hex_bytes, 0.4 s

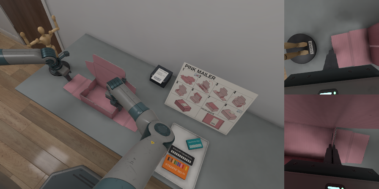R -53 896 465, 4 100 5, 86 -1 -51, 3. L -398 898 669, 10 98 19, 85 2 -53, 0. Base. Camera 918, 8 84 54, 100 -10 0

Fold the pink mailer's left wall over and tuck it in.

800800800800800800FF68418C16B47FD7BA7F2FFF800800800
